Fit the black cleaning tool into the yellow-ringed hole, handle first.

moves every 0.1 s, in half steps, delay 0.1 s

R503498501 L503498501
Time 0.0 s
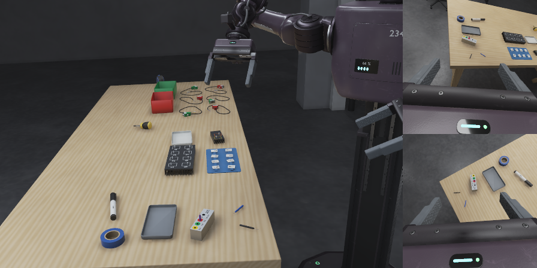C522 R513566510474576440409502542110e539530624 L581580442417551524518483597110e707571439

R506510494499502496500
R510528480497506491487
R514544466492514477500
R517554456488526460473
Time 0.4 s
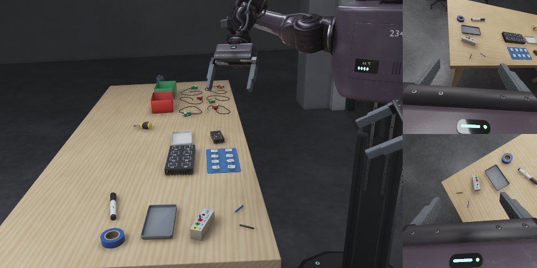C522 R514570507477576440411508544110e537530622 L582580442417551524518483597110e707571439

R521564451488534447500
R523572450492540439460
R525578449497542442466
R525582449506542449466
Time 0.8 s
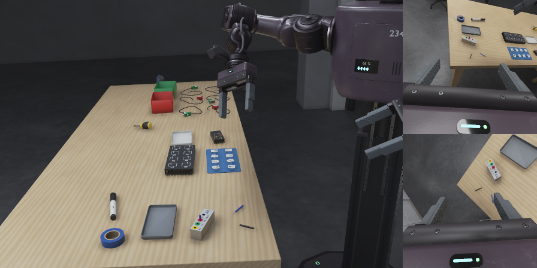C522 R518585496492579439437544564080e528534614 L581580442418551524518483597110e707571439

R524584447513542458500
R523586450518542466479
R522588452526542478500
R521588455532544489489e464568356
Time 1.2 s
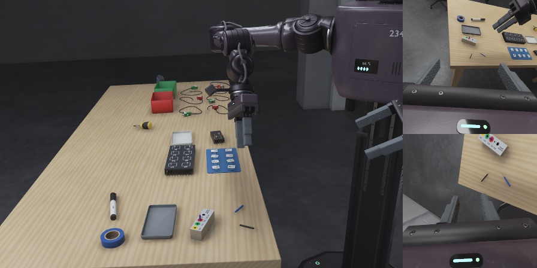C522 R523605485499586450476549584038e516547596 L581580442418551524518483597110e707571439

R517580458533542497500e478544353
R514566468532538508500e488516360
R514558474530534513500e496480364
R509552478529532518500e506444361
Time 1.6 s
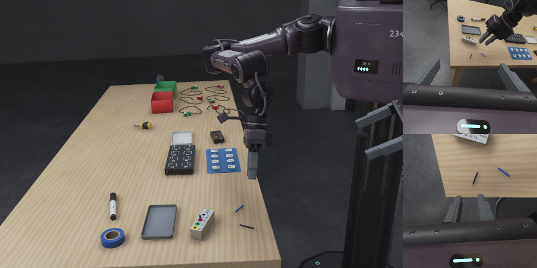C522 R527622476488596474504527596029e510557566 L581580442418551524518483597110e707571439

R505548484529532524500e522428353
R504544486529532528500e545428345
R502544489528532533500e572442345 Le496504499
R501542491529530535500e601460343
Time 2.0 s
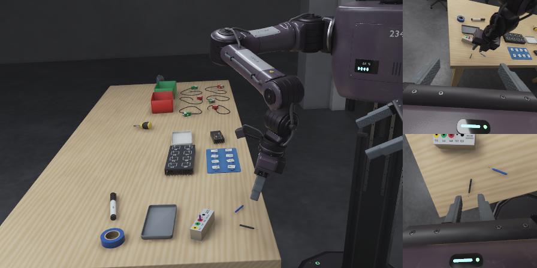C522 R528633471467594501525508597029e515543534 L581580442417551524518483597110e707571439

R502540493527528535500e619484358
R500540494520522533500e616510389
R500544494513516525500e596536423
R499540498506508513500e558540459
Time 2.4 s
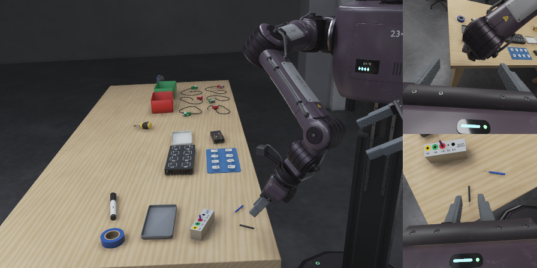C522 R527643469447581525542500591029e538539505 L582580441417551524518483597110e707571439

R499530503e523530486
R497518505
hold
hold
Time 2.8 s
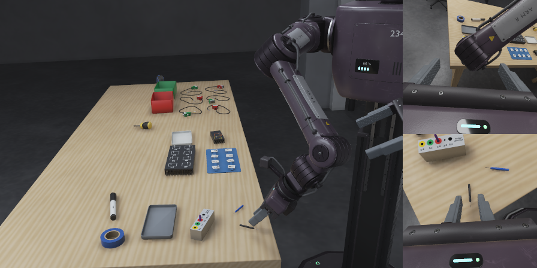C522 R527648469445579527544500590029e546545500 L581580442417551524518483597110e707571439

hold
hold
hold
hold
R497498505
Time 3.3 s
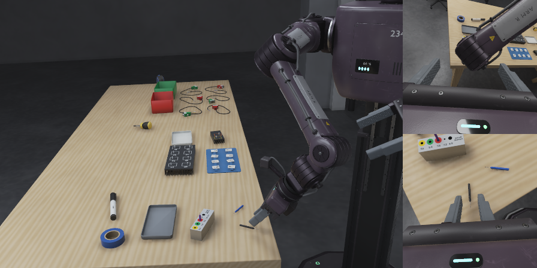C522 R527648468445579527544500590029e545545500 L582580441417551524518483597110e707571439

hold
hold
R501498504
hold
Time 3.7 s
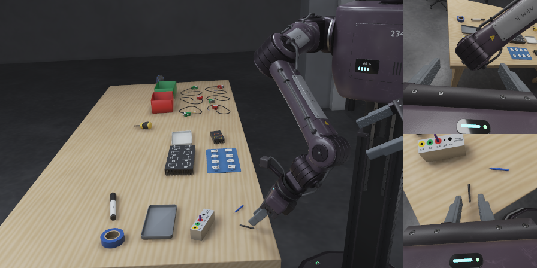C522 R527648469445579527544500590029e545545501 L582580442417551524518483597110e707571439

R497504503500500500491
R491514505
R490522508500500500486
R490522508
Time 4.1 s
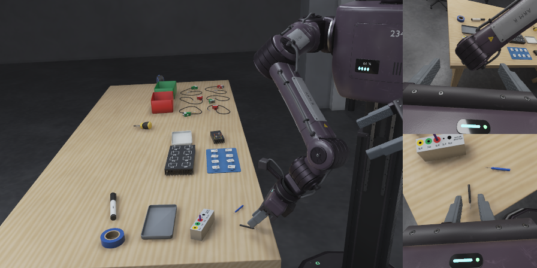C522 R526650469445579527544500590029e545546501 L582580442417551524518483597110e707571439

R493518504
R497512503
R499506503
hold
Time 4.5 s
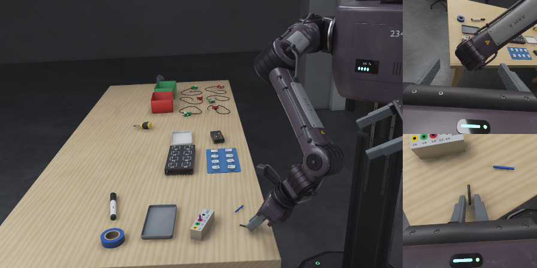C522 R524654470445579527544500590015e545549501 L582580442417551524518483597110e707571439

hold
R499500504500500500485
hold
hold
hold
